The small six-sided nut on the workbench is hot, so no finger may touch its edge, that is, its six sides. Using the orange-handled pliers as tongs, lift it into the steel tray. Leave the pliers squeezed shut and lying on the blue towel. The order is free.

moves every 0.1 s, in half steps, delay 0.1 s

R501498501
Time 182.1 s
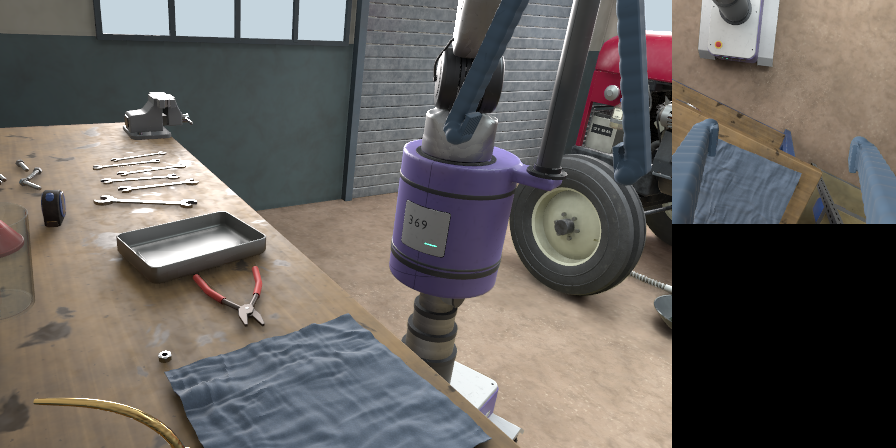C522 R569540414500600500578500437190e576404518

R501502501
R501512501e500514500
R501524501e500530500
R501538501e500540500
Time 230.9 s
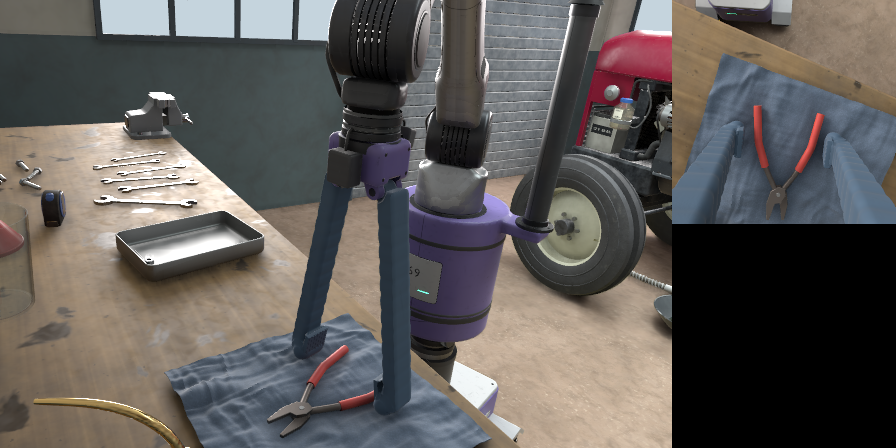C522 R515611393500600500574500433113e548461485

R501498501500500500467
R500494503
hold
R500494500499500501490
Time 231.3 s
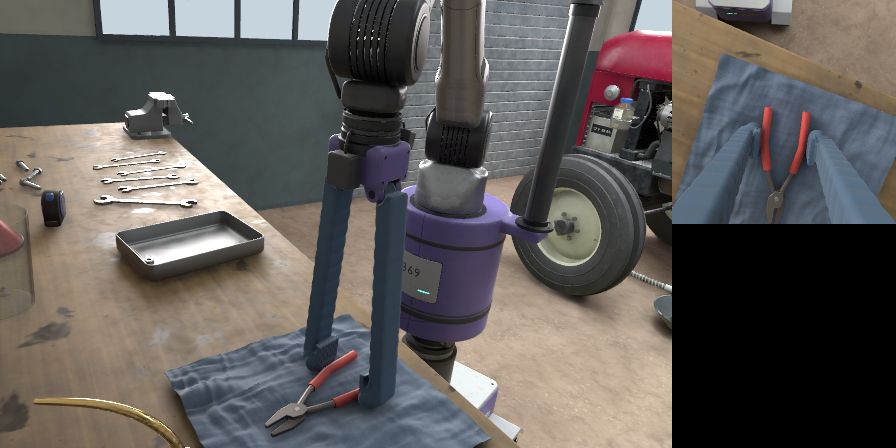C522 R515612393500600500574500433069e548461485

R501494501499500501481
R501494501500500500500
R501498501
hold
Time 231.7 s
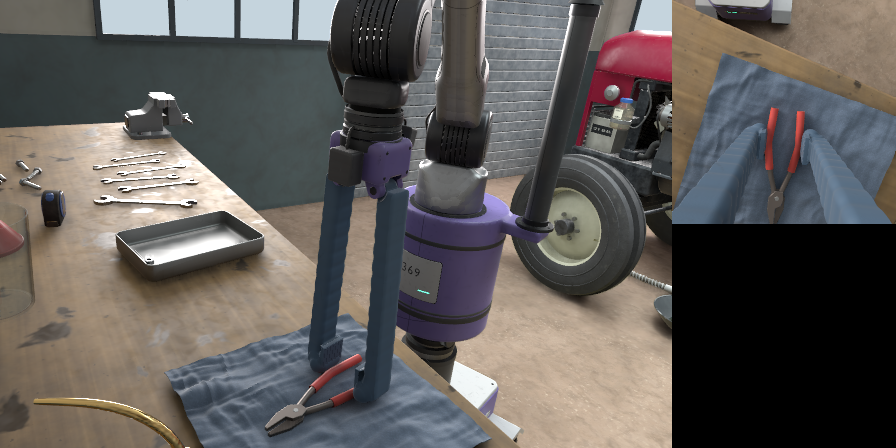C522 R515611393500600500574500433052e549460486

hold
R501496501
hold
hold
hold
R501498501500500500529
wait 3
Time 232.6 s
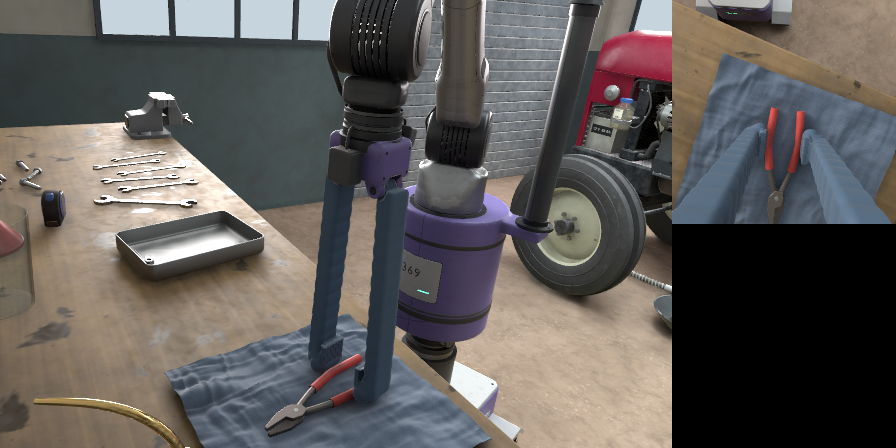C522 R515611393500600500574500433051e548460486

hold
hold
hold
hold
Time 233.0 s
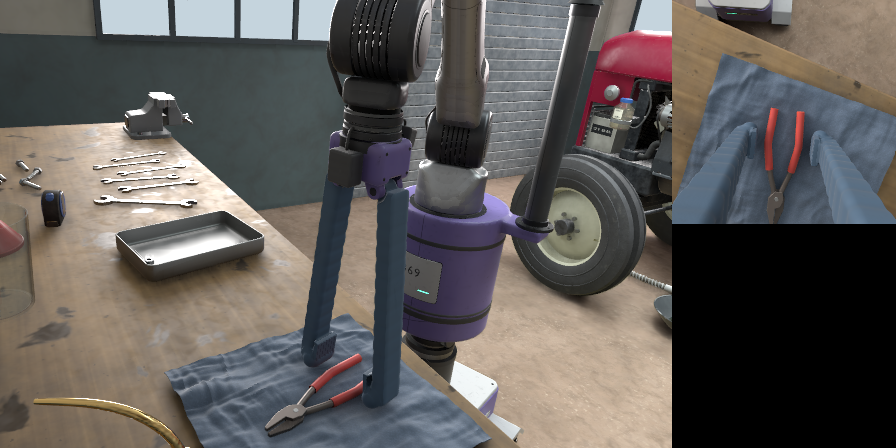C522 R515611393500600500574500433080e548460486

R500488500500500500520
R500468500
R500442503500500500525
R501416504
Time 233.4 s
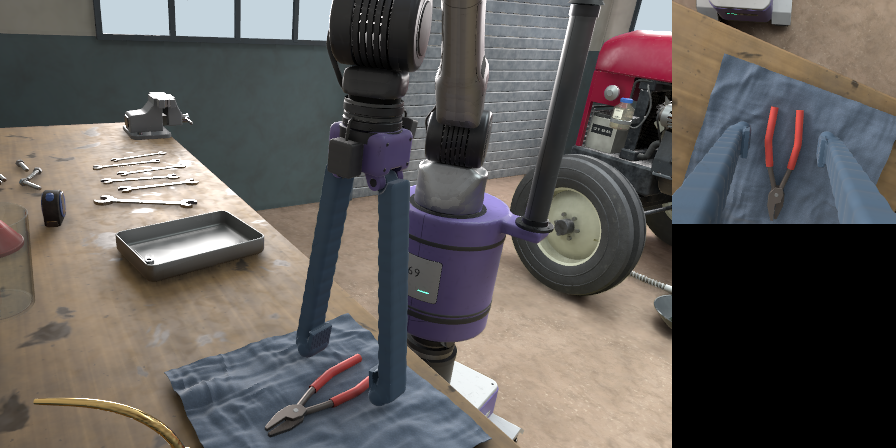C522 R515607393500600500575500433105e549460486

R503400503
R501394501
R501408501
R501450501
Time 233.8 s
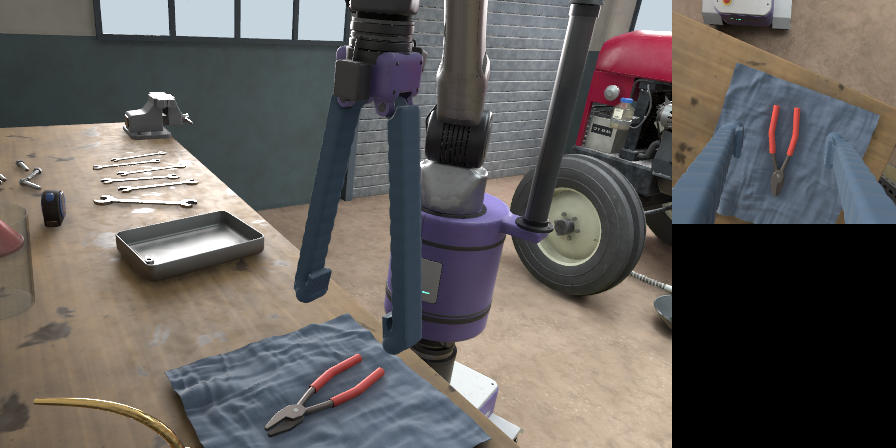C522 R515586393500600500575500433121e551455492

R501486501
hold
hold
hold
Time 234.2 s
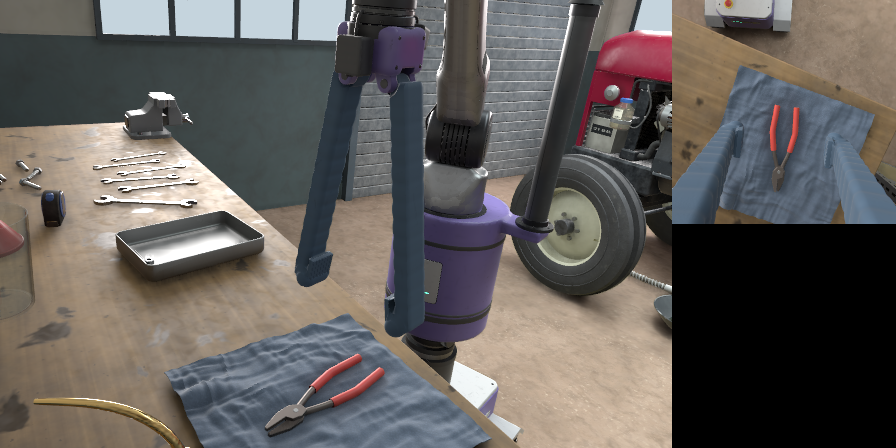C522 R515583393500600500575500433121e551455492

hold
hold
hold
hold
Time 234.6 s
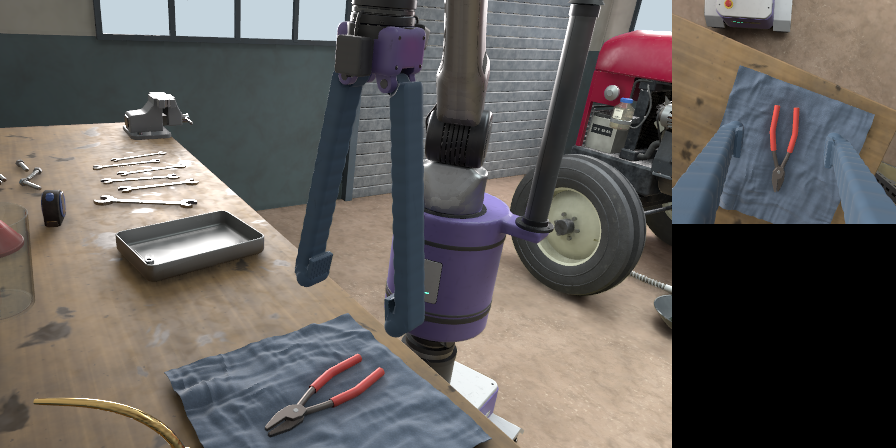C522 R515583393500600500575500433121e551455492

hold
hold
hold
hold
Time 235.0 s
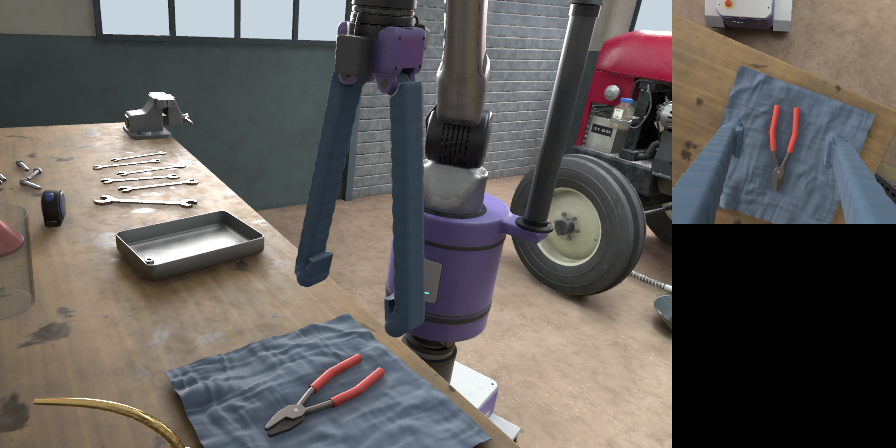C522 R515583393500600500575500433121e551455492

done
